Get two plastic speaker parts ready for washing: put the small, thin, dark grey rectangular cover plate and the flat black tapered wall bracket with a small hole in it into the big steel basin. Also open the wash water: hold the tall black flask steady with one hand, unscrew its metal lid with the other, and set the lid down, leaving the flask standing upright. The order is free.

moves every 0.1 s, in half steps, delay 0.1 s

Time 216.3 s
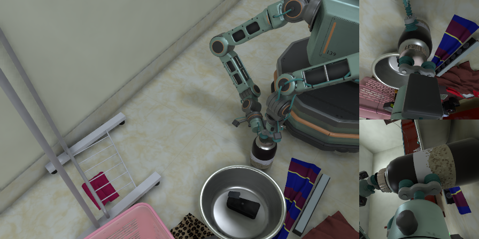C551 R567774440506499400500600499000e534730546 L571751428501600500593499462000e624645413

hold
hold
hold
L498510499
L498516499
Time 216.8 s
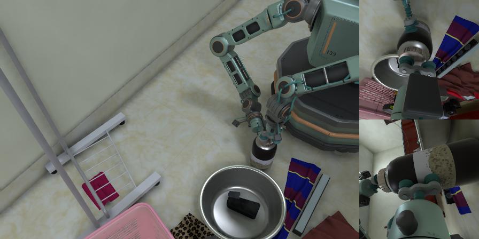C551 R567774440506499400500600499000e534731546 L571752428500600501593501462000e624646412

L500522500
L500530500
L501536498
L499536497
L499534497
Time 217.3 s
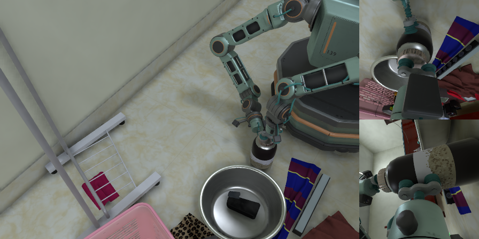C551 R567774440506499400500600499000e534731546 L571754428499600501593501462000e623648412

L498534499
L500532500
hold
L501532498
hold
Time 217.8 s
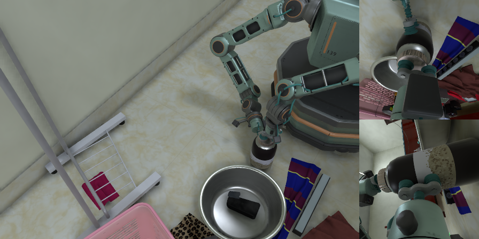C551 R567774440506499400500600499000e534731546 L571755428498600500593502462000e623648412

hold
L501534498499496496500
L500536500499492496500
L500536500498478495500
L501536503498464495500e491548490
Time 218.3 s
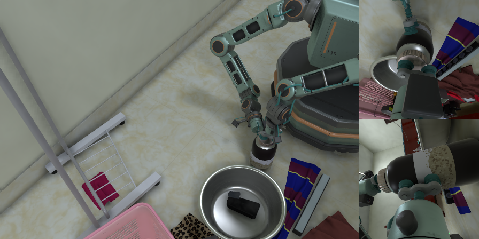C551 R566774440507499400500600499000e534730546 L570755429498600500594502466000e623648412

L501536503499446496500e495558479
L501536503500432494500e493558483
L502538505502424494500
L502538507503420497500
L502538507504416495500
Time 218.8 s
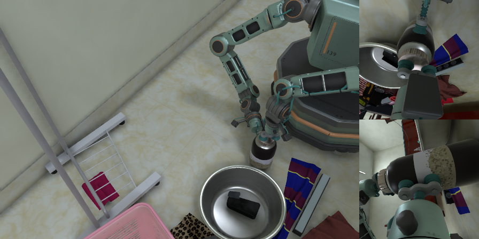C551 R566774441507498400499600498000e534731546 L570755429498600499599502517000e624655407

L501538509504418495500
L502538507504442495500
hold
hold
hold
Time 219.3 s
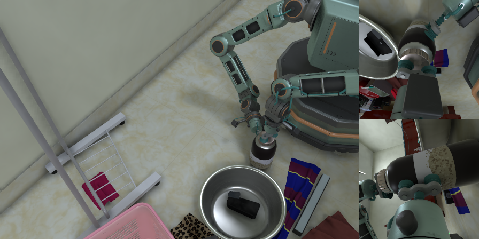C551 R566774440507498400499600498000e534730546 L570755430498600499586502551000e624657406

L502538505504478495500
L502538507504458495500e492548497
L499540508504436495500
L497540508506426496500
L498540506506448496500
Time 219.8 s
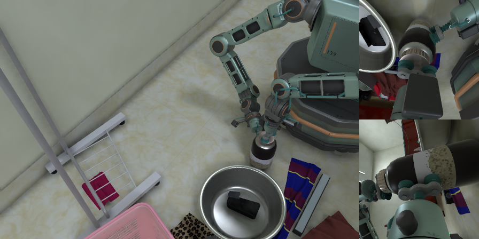C551 R566774440507498400499600498000e534731546 L570755431499600498560502580000e624662405

hold
R505498498
hold
L499538504506494496500
L496532505505468498500
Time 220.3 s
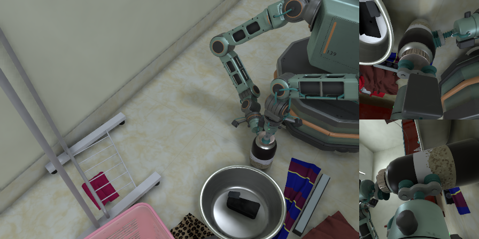C551 R566774440507498400499600498000e534731545 L570755431499600498552502585000e624662404

L494522506505438498500
L491514507505414498500
L487508506504398499500e497540497
L488506504506390500500e499532497
L487506500506390502500e499524497
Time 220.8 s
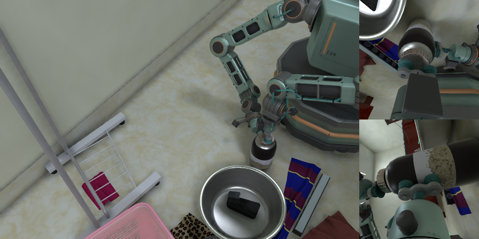C551 R566774440506499400500600499000e534731546 L568755431501600499479501598000e623668404

L488506498503392503500e498508499
L487506495502390505500e500504500
R504500501502498501500 L489506494502390505500e504504495
L490506492502390505500e505504491
L493506489502390505500e506506489
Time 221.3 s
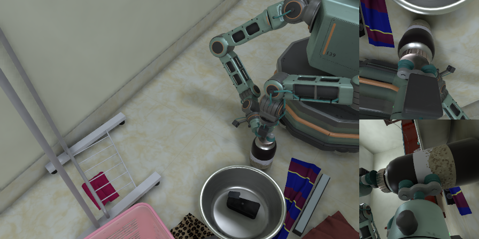C551 R566774440506499400500600499000e533731546 L566754430502600500408502539000e622668406

L494506487500390506500e507500487
R503500503 L498506487498388506500e507504487
L501506485498388506500e507504486
Re501498503 L503504486498388506500e508498488
L505504487497390503500e509496486
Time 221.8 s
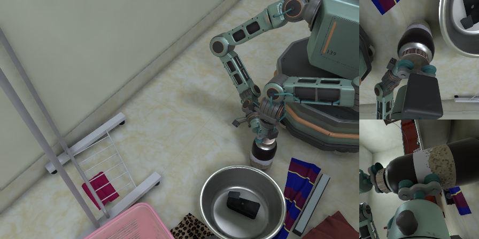C551 R567774440506500400499600500000e534730545 L566754428501600501417501445000e623668404

L508504490497390503500e508500488
L510504489497390503500e509496486
L512504491495390502500e505498493
L511504493496390501500e505496493
L512504496496388501500
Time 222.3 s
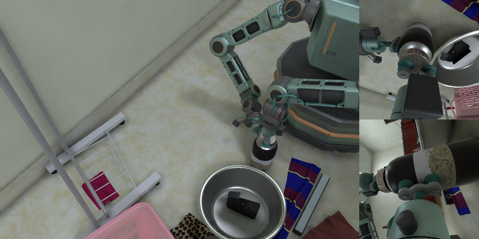C551 R567774440506499400498600499000e534731545 L568754427500600501498501400000e625667401

R499500502 L513502498496392501500
L513498500496410499500e504504495
L510492501496432499500e499490504
L506482502497454497500
L504470501497472497500
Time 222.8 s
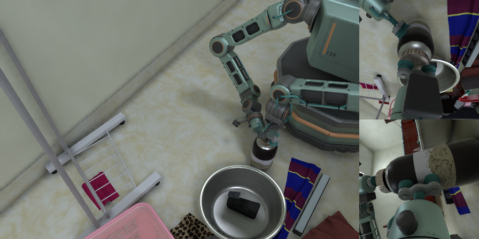C551 R567774440507499400499600499000e534731546 L570752427499600501564501423000e626668399

L504468501
L502470501
L500482500
hold
L502498501497498497500
